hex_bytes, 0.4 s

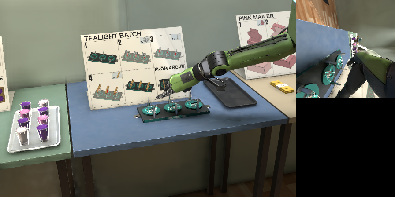R 75 572 1214, -33 68 65, -89 -1 -45, 71, tips 15 -12 123, 15 104 124, 6 43 74, -10 40 66. Base. Camera 648, -1 44 90, 100 3 0

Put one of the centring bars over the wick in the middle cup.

85C7177128B787E79F8338038EE8147FF737822800800800800800800800800800
